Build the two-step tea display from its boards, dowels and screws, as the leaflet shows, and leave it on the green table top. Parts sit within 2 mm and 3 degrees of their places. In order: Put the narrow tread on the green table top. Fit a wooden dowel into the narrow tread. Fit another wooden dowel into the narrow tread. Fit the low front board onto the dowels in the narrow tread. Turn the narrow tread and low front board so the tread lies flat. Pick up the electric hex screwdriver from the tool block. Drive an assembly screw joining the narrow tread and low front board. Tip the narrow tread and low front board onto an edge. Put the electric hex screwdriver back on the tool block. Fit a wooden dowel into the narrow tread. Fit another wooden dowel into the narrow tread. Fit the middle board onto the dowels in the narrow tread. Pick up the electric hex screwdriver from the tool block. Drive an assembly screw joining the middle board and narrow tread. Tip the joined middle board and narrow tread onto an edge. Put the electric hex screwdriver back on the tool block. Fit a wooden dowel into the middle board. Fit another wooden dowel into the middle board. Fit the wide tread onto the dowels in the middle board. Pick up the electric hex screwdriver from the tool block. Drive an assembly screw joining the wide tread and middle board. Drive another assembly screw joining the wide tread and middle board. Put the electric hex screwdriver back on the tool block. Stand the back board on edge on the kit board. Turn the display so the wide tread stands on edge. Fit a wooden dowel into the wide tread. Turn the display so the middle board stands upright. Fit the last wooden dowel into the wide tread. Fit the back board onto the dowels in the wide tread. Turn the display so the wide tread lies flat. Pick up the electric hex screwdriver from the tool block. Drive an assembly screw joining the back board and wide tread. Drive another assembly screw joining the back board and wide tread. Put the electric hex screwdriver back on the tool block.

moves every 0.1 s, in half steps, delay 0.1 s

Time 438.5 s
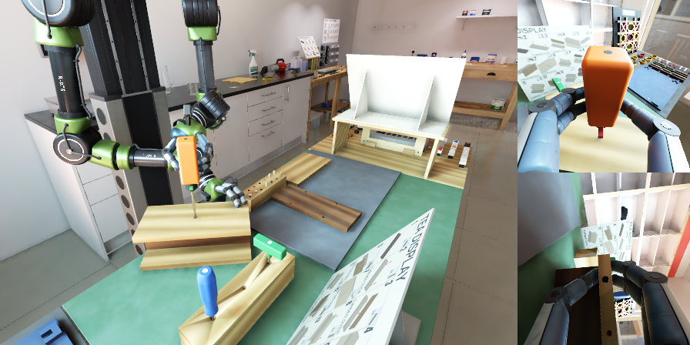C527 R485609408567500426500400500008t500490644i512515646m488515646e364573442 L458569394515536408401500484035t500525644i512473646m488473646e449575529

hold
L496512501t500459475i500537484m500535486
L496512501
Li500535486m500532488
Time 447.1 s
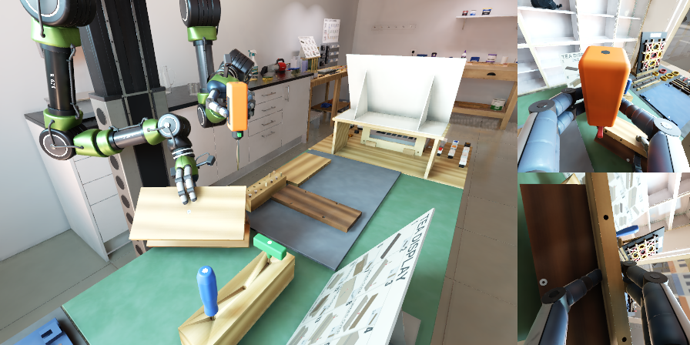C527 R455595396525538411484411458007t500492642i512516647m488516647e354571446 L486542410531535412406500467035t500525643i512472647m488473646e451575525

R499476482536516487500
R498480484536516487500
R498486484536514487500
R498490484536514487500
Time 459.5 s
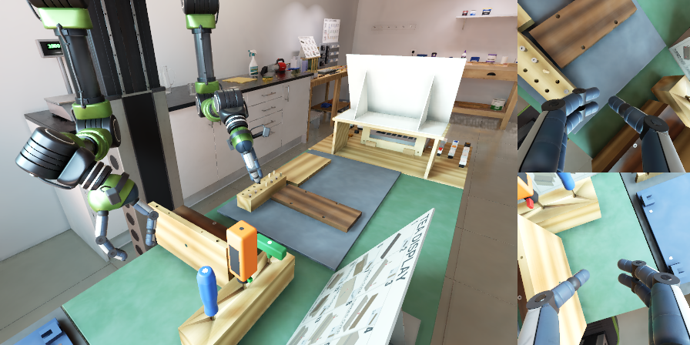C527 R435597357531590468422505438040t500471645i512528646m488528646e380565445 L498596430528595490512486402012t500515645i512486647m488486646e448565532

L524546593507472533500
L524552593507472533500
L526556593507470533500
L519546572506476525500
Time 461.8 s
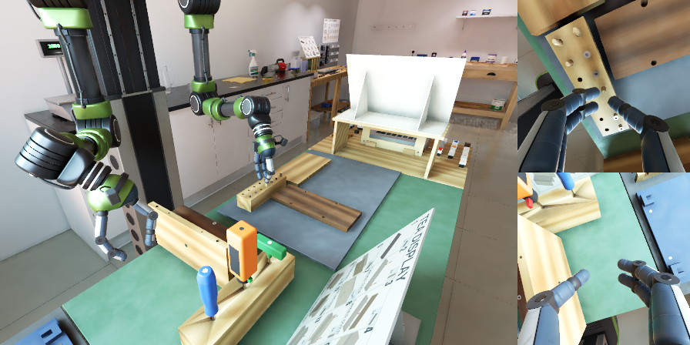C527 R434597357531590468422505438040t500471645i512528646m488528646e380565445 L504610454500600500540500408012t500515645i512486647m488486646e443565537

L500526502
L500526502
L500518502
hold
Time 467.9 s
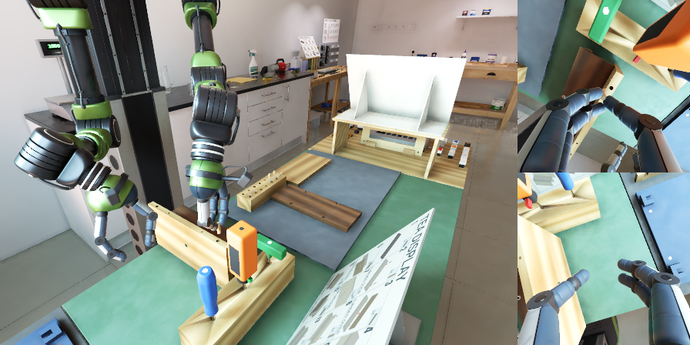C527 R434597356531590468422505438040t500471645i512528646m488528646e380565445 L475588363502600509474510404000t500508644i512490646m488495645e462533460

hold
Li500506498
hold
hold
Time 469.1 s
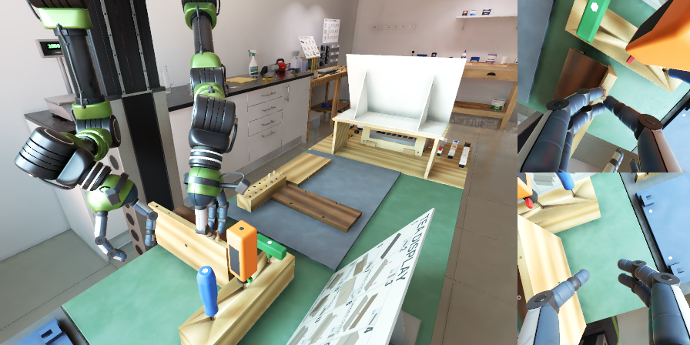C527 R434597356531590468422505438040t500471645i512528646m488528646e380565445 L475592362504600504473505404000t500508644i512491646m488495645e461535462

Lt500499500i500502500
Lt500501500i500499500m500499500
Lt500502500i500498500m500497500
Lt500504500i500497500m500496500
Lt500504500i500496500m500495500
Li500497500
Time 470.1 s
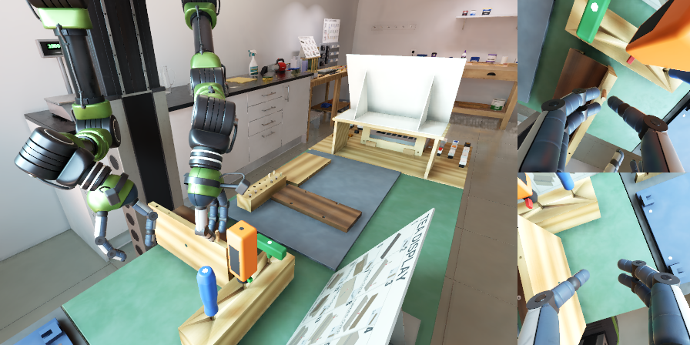C527 R434597356531590468422505438040t500471645i512528646m488528646e380565445 L475592362504600504473505404010t500514645i512486647m488489646e461535463

L506478513478500509500
L507488517470500512500
L509494520464500513500
L511498520462500512500
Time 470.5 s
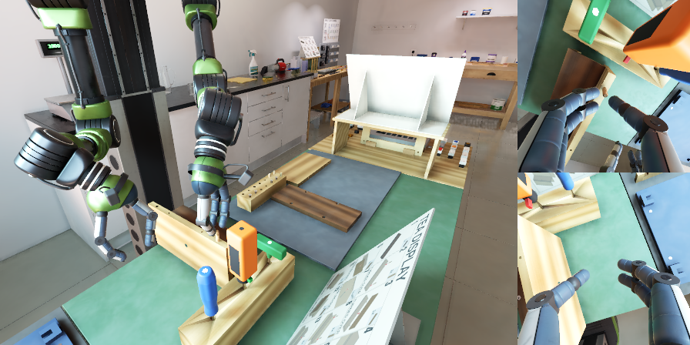C527 R434597356531590468422505438040t500471645i512528646m488528646e380565445 L476589363500600492473492404012t500515646i512486647m488486647e462542469

L509498520461500514500
L509500518464500513500
L506500513474500508500
L503498509487500504500
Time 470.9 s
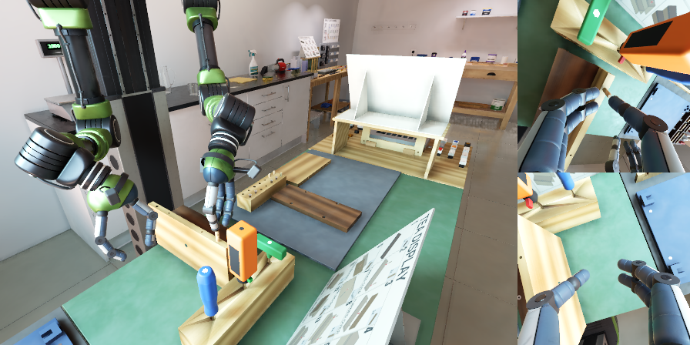C527 R434597356531590468422505438040t500471645i512528646m488528646e380565445 L478589366491594467475465410013t500515646i512486647m488486647e462552484

L499498504
hold
hold
L500504502
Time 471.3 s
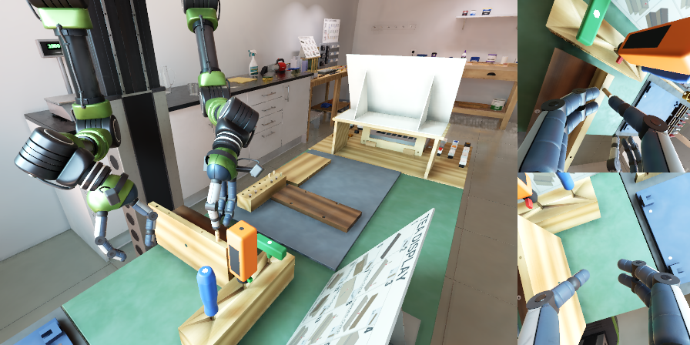C527 R434597356531590468422505438040t500471645i512528646m488528646e380565445 L478589366490593464475462411013t500515646i512486647m488486647e462552485

L500510502
L500518502
L499522504
L499524504
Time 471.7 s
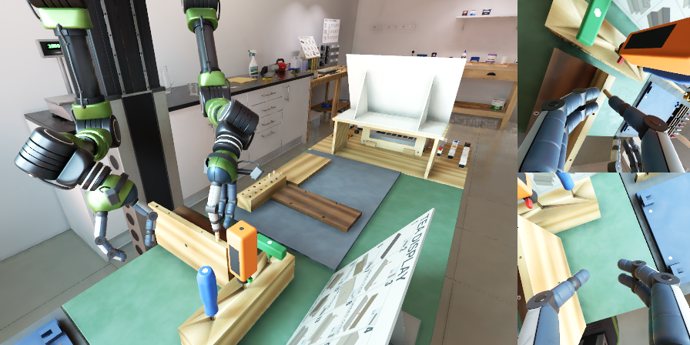C527 R434597356531590468422505438040t500471645i512528646m488528646e380565445 L478591366490593464475462411013t500515646i512486647m488486647e462552485

L499528506
L499534506
L499540506
L499544506
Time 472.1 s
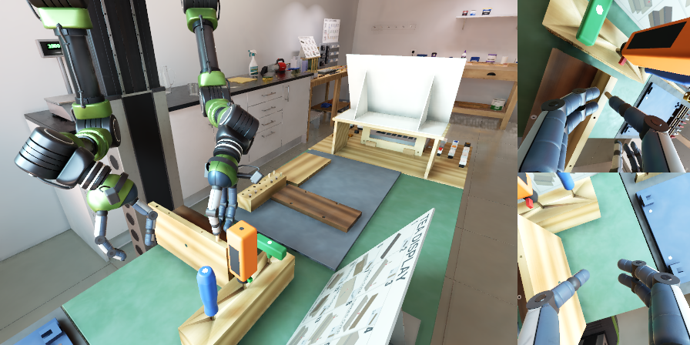C527 R434597357531590468422505438040t500471645i512528646m488528646e380565445 L478593366490592462475461411013t500516645i512486647m488486647e462552485

L499550508
L499554508
L499558508
L499556508
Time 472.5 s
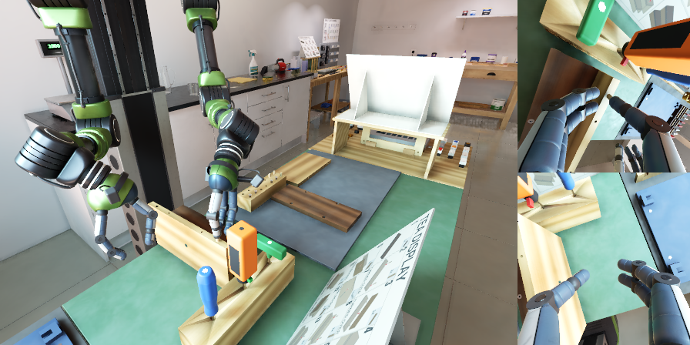C527 R434597357531590468422505438040t500471645i512528646m488528646e380565445 L478595366490591460475459412014t500517645i512486647m488486647e462553486

Lt500498502
hold
Lt500497502
hold
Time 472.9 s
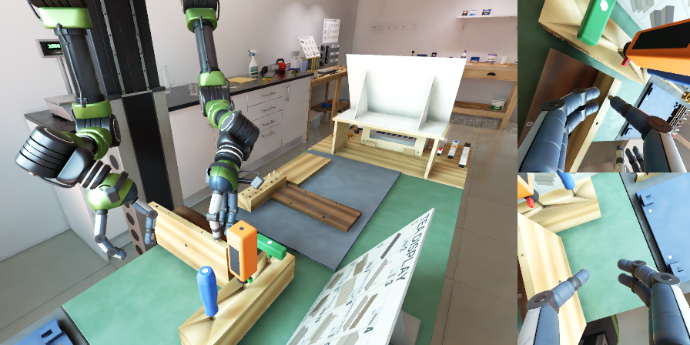C527 R434597357531590468422505438040t500471645i512528646m488528646e380565445 L478596366490591459476458413015t500517645i512486647m488486647e462553486

Lt500496502
hold
Lt500496502
L499552506t500495502
L499554506
hold
L503504496500500500500
hold
R503502496 Lt500496500
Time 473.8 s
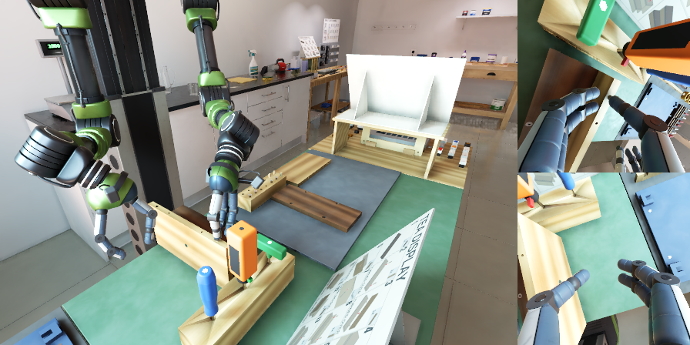C527 R434597357531589468422505438040t500471645i512528646m488528646e380565445 L478595366490590459475457413013t500516647i512486647m488486647e462553486

L500508500
hold
L492506511506500499500t500502499i500497500m500497500
L490504515512502500500
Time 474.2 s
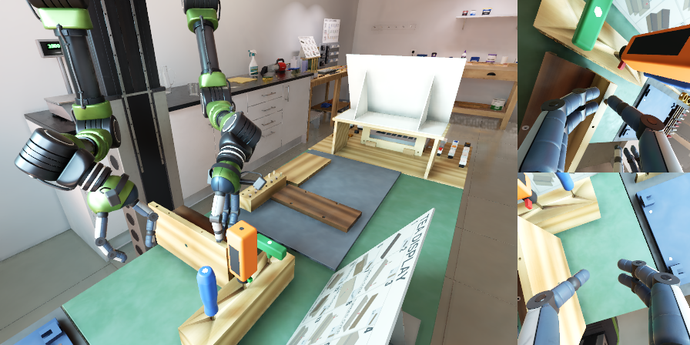C527 R435597356531590468422505438040t500471645i512528646m488528646e380565445 L479595365490590458476457413011t500514647i512486647m488486647e463553486

L489496519516502500500t500499498i500501500m500501500
L493472519512500500500i500502500m500502500
L501450531508496499500t500496499
L515446559508490499500t500498500
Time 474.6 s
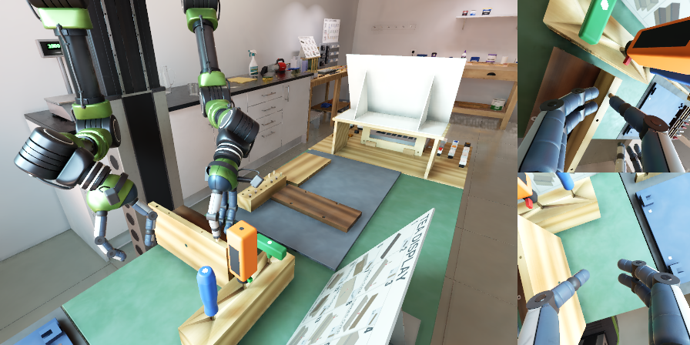C527 R434597356531590468422505438040t500471645i512528646m488528646e380565445 L477593367490593465476463410013t500515645i512485647m488485647e462553486

L526460593512484500500t500501500
L531476612512480500500
L532486620514478500500
L532496620514478502500
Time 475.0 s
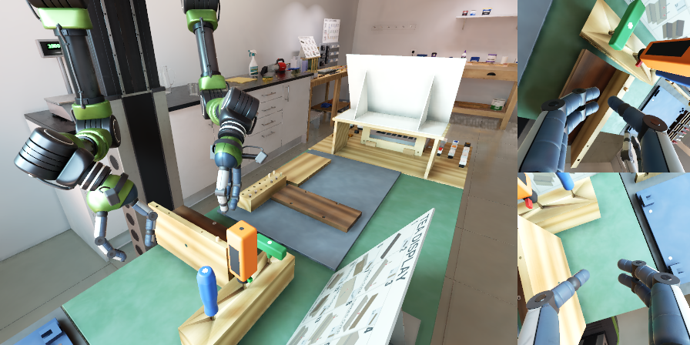C527 R434597356531590468422505438040t500471645i512528646m488528646e380565445 L482586383493595470485469406012t500515645i512486647m488486647e460559498

L534502621514478502500
L534510619514478500500
L532514618514478500500
L532518618514478500500
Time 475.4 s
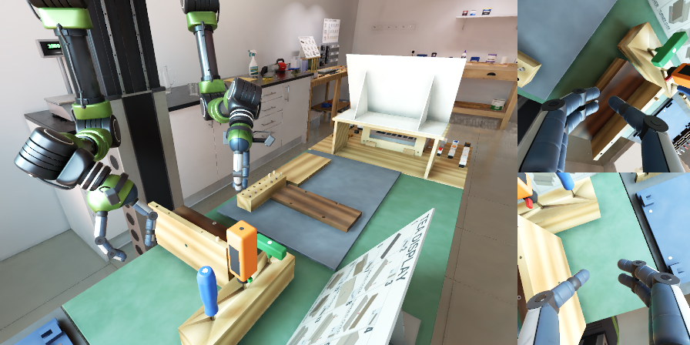C527 R434597356531590468422505438040t500471645i512528646m488528646e380565445 L488587405496597477498477403012t500515645i512486647m488486647e457563512

L532520618514478500500
L532524618514478500500
L532526618514478500500
L533530616514478500500
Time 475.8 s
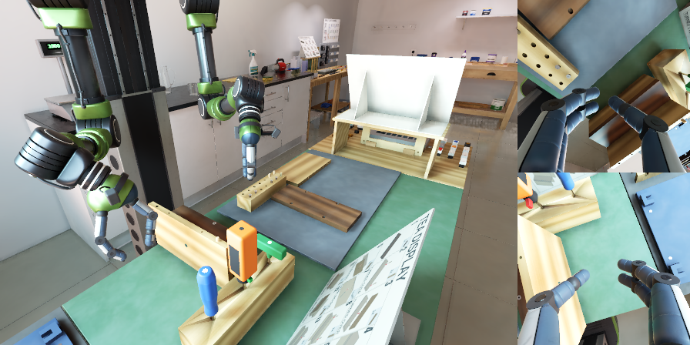C527 R434597356531590468422505438040t500471645i512528646m488528646e380565445 L494590423498599483510484402012t500515645i512486647m488486647e453565522

L531532614514480500500
L531536612512480500500
L529540612512480500500
L530546610512480500500
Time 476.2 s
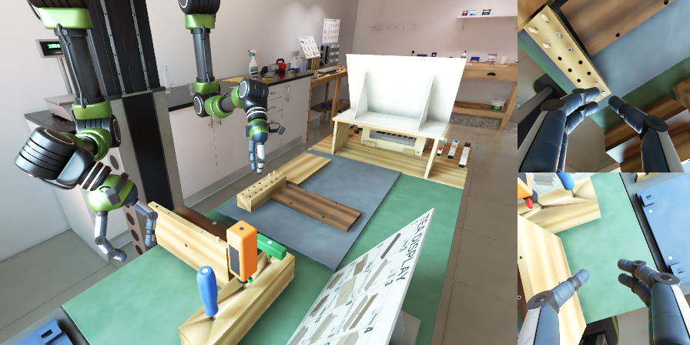C527 R434597357531590468422505438040t500471645i512528646m488528646e380565445 L500595444499600491523491403012t500515645i512486647m488486647e447565533

L530552608512480500500
L528556606512480500500
L524554593512482500500
L515534561
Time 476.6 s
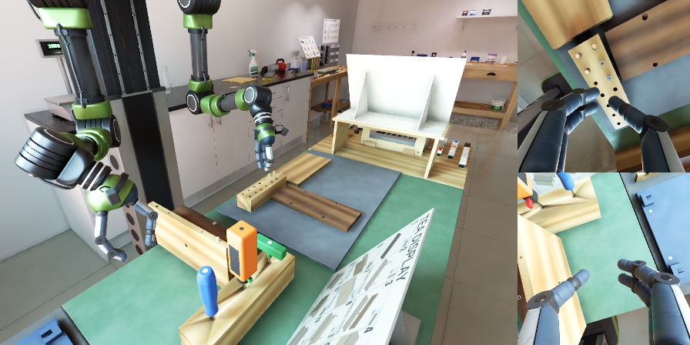C527 R434597357531590468422505438040t500471645i512528646m488528646e380565445 L505605464500600498535498406012t500515645i512486647m488486647e438564540

hold
hold
hold
hold
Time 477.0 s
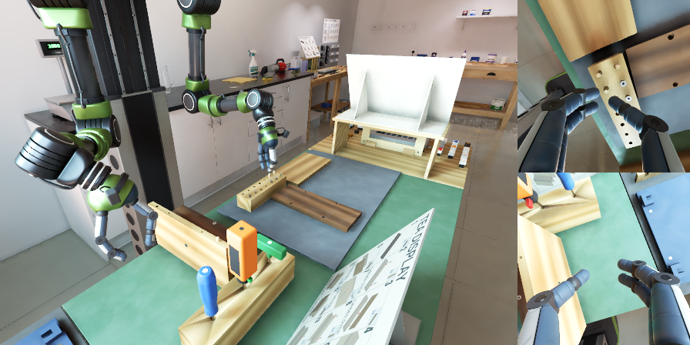C527 R434597357531590468422505438040t500471645i512528646m488528646e380565445 L508609471499600501540501408012t500515645i512486647m488486647e435563542

hold
hold
L500508500
L500516500
L500522498498500498500
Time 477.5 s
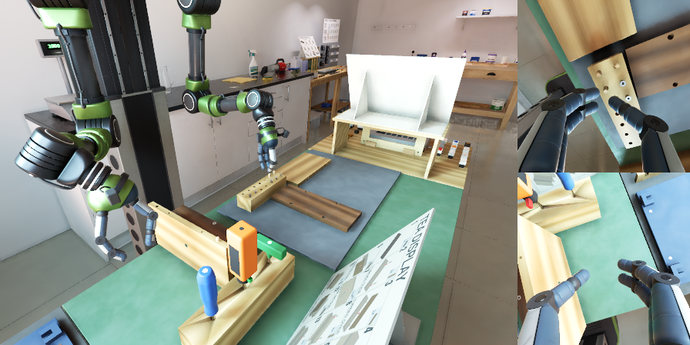C527 R434597357531590468422505438040t500471645i512528646m488528646e380565445 L508610471500600502540502408012t500515645i512486647m488486647e435563541

L498522498
L498522498
L498520500498498500500
L500514500
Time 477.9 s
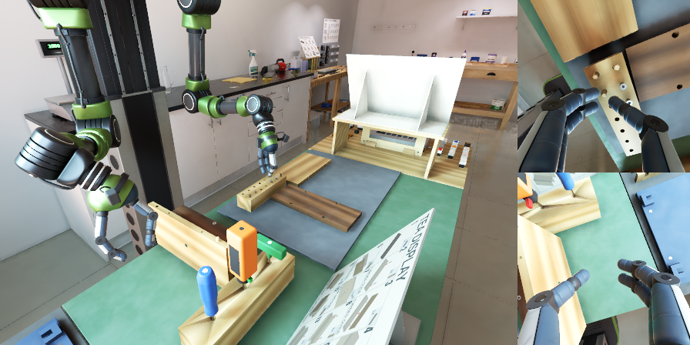C527 R434597356531590468422505438040t500471645i512528646m488528646e380565445 L508614470501600501539501408012t500515645i512486647m488486647e435563542

hold
hold
Lt500496500i500504500m500504500
Li500505500m500505500
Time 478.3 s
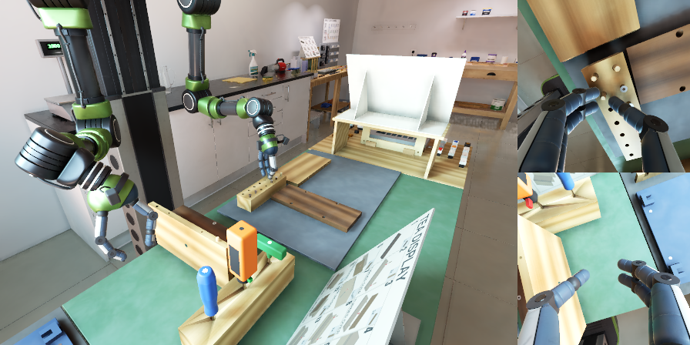C527 R434597357531590468422505438040t500471645i512528646m488528646e380565445 L508615470500600500540500408012t500515645i512486647m488486647e435563542

Lt500496500i500505500m500505500
Lt500496500i500505500m500501500
Lt500496500i500505500
Lt500499500i500501500m500502499
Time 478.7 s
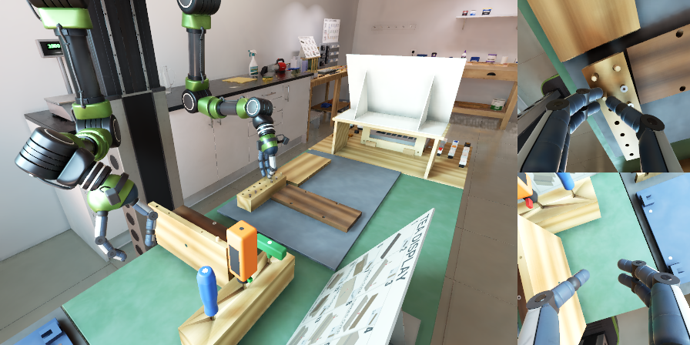C527 R434597357531590468422505438040t500471645i512528646m488528646e380565445 L508615470500600500540500408004t500511645i512490647m488488647e435563542

Lt500497498i500503498m500505498
Li500504498m500505498
Lt500498499i500503498m500503499
Li500503499
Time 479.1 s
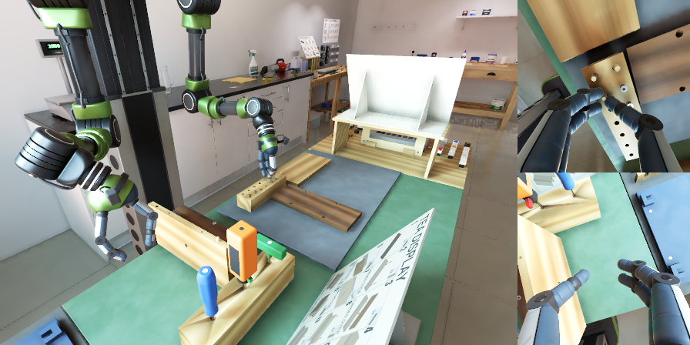C527 R434597356531590468422505438040t500471645i512528646m488528646e380565445 L508615470500600500540500408001t500509645i512491647m488492646e435563542

hold
hold
hold
hold
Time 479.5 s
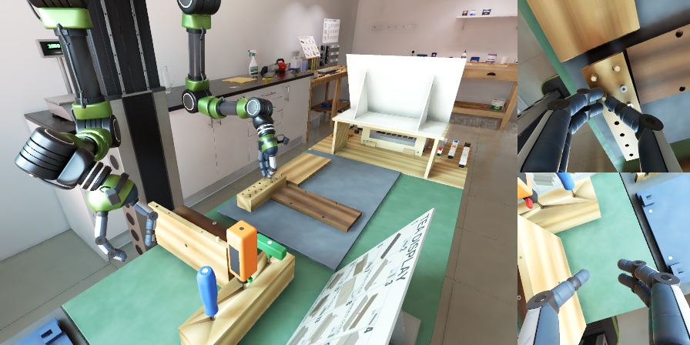C527 R434597357531590468422505438040t500471645i512528646m488528646e380565445 L508615470501600500540500408001t500510645i512491647m488493645e435563542

hold
hold
hold
hold
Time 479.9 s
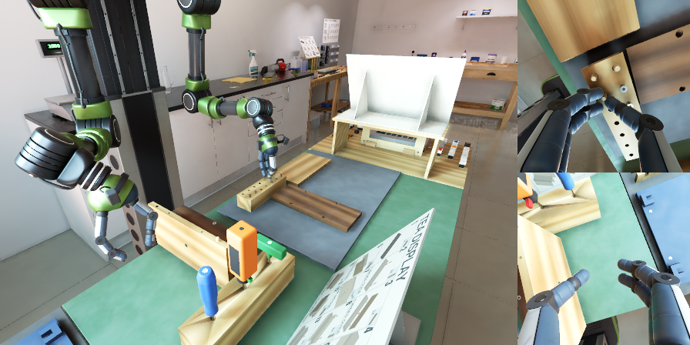C527 R434597357531590468422505438040t500471645i512528646m488528646e380565445 L508615470500600500540500408001t500510645i512491647m488493645e435563542

hold
hold
hold
hold
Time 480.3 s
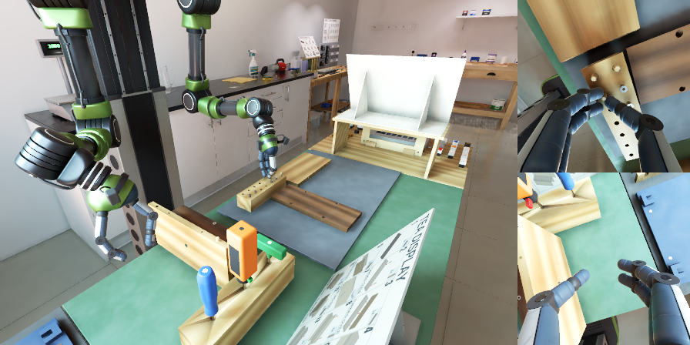C527 R434597357531590468422505438040t500471645i512528646m488528646e380565445 L508615470500600500540500408001t500510645i512491647m488493645e435563542

hold
hold
hold
hold
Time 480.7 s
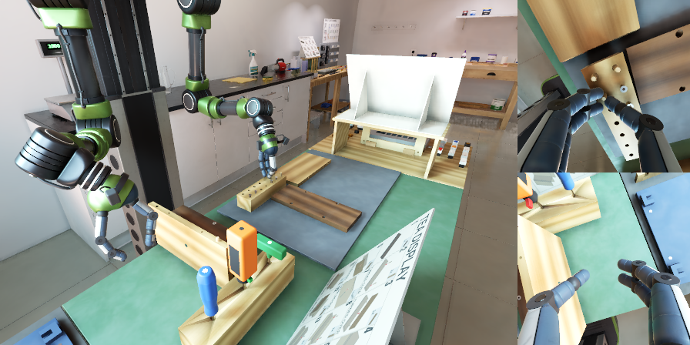C527 R434597357531590468422505438040t500471645i512528646m488528646e380565445 L508615470500600500540500408001t500510645i512491647m488493645e435563542

L498488502
L498478502
L498470502
L494466497500502500500
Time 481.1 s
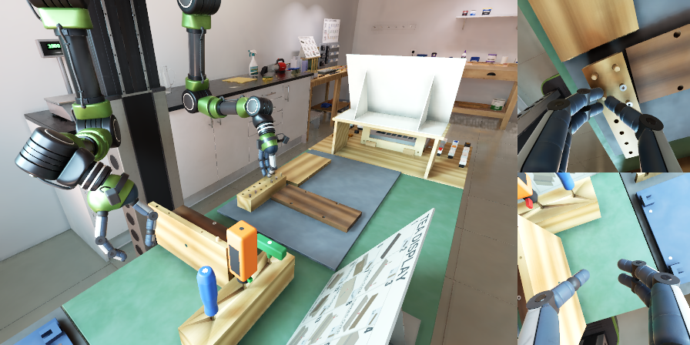C527 R434597357531590468422505438040t500471645i512528646m488528646e380565445 L508614470501600500540500409001t500510645i512491647m488493645e435563542

L475456478500508500500
L452446456502516500500
L433442437502522500500
L424442428502524500500
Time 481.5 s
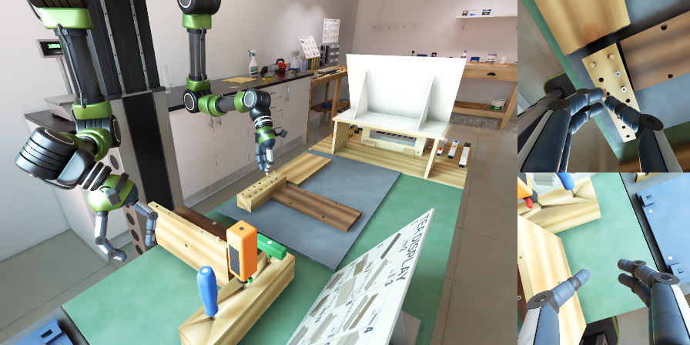C527 R434597357531590468422505438040t500471645i512528646m488528646e380565445 L504606466501600501536500407001t500510645i512491647m488493645e436563542

L418448425502526500500
L417452422502526500500
L415458420504526503500t500497499i500504498m500501500
L413462418504528503500i500505498
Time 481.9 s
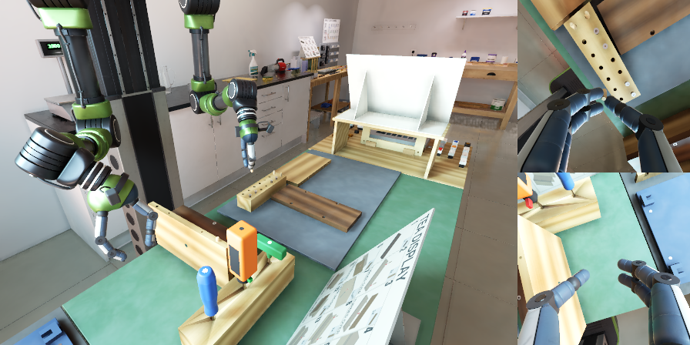C527 R434597356531590468422505438040t500471645i512528646m488528646e380565445 L488596451502600503519502402000t500510645i512491647m488493645e445565538

L413468418502528502500t500496499m500502500
L413470418502528502500i500505498
L413474418502528502500
L411476418502528500500i500506498
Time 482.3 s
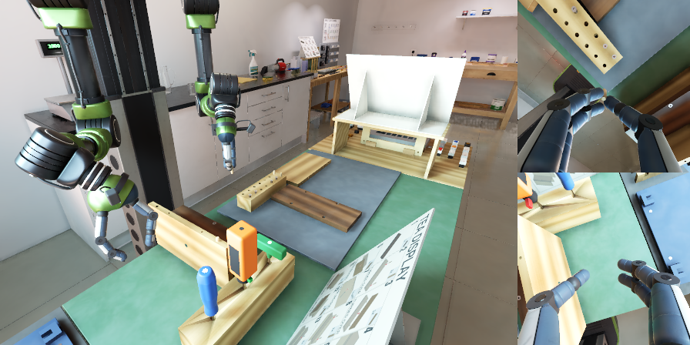C527 R434597356531590468422505438040t500471645i512528646m488528646e380565445 L475591438502600504504504400000t500509645i512491647m488495645e449565530

L411480418502528500500
L411482418502528502500
L412486416502528502500
L412490416502528502500
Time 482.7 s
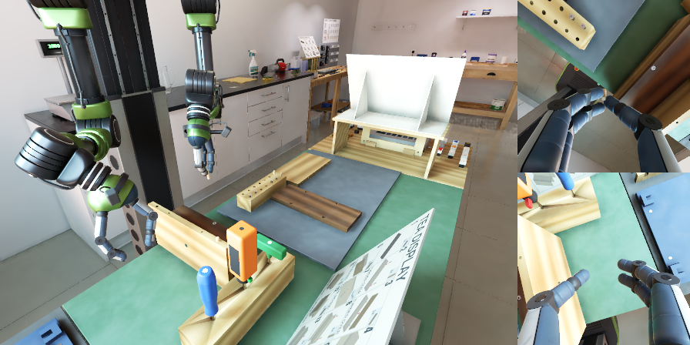C527 R434597356531590468422505438040t500471645i512528646m488528646e380565445 L459587422503600506486506401000t500509645i512491647m488495645e450564516

L411498418502528500500
L411504418502528500500
L413512418502528500500
L419516423502526502500
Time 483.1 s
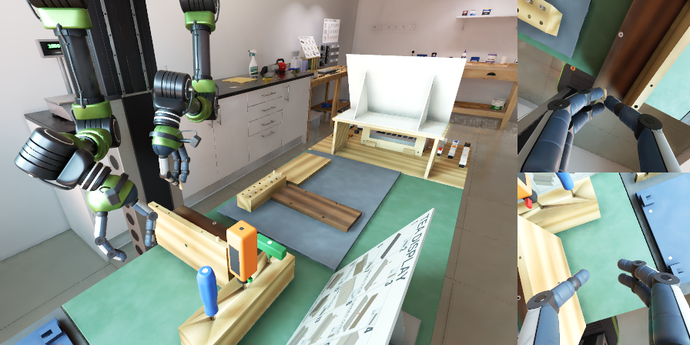C527 R434597356531590468422505438040t500471645i512528646m488528646e380565445 L443587407504600508469509405000t500509645i512491647m488495645e448560500

L445514449500518502500
L473506478
hold
Lt500498499i500505498
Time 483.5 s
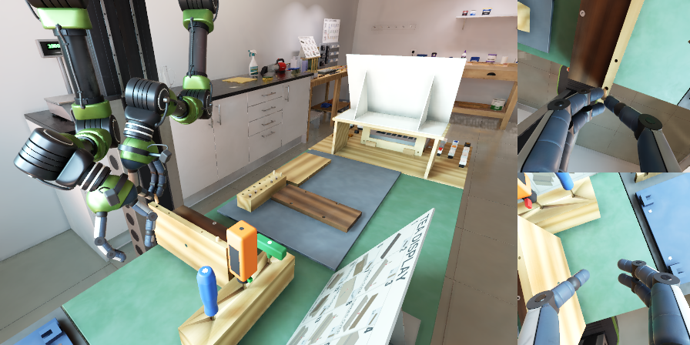C527 R434597356531590468422505438040t500471645i512528646m488528646e380565445 L431589396505600508458510410000t500509645i512491647m488495645e445556490

Lm500499500
hold
hold
L500506502494500501500
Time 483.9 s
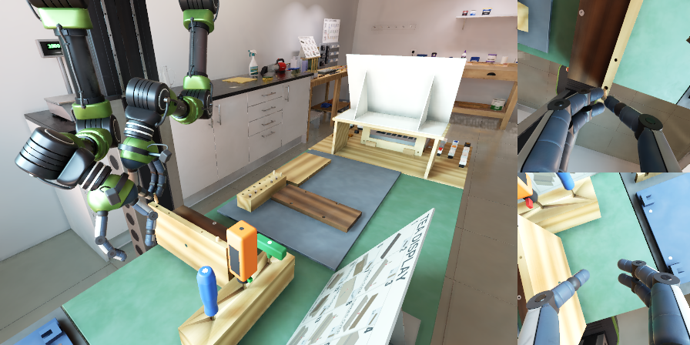C527 R434597357531590468422505438040t500471645i512528646m488528646e380565445 L432589396504600508458509410000t500509645i512491647m488495645e445556490

L501512504490500500500
L501518506
L501516504494500499500
L499512504
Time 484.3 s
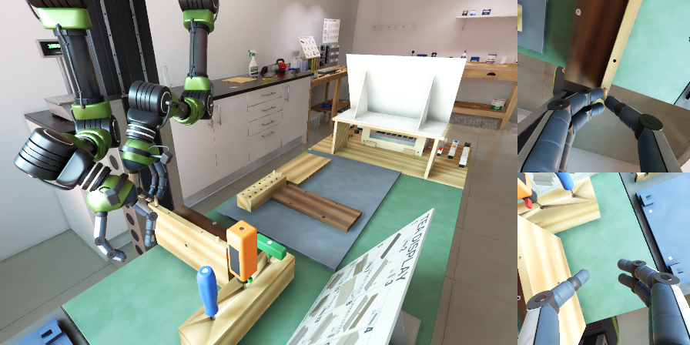C527 R434597356531590468422505438040t500471645i512528646m488528646e380565445 L432591396504600504458505410000t500509645i512491647m488494645e445557493

hold
hold
L500500502t500498499i500503499
Lt500499500i500501500
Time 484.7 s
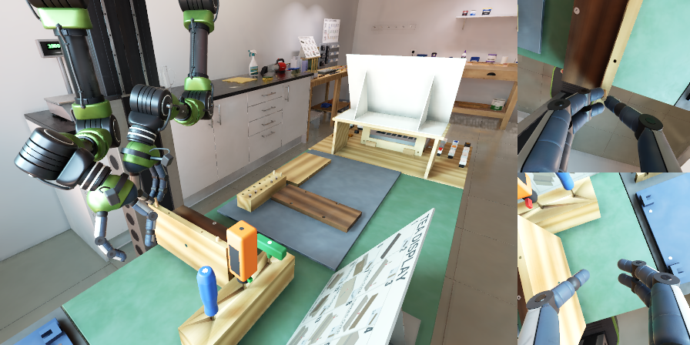C527 R434597356531590468422505438040t500471645i512528646m488528646e380565445 L432592396504600503458504410000t500509645i512491647m488494645e445558494

Lt500501500i500499500m500499500
Lt500503500i500498500m500497500
Lt500504500i500497500m500496500
Lt500504500i500496500m500495500
hold
Lt500502500m500496501
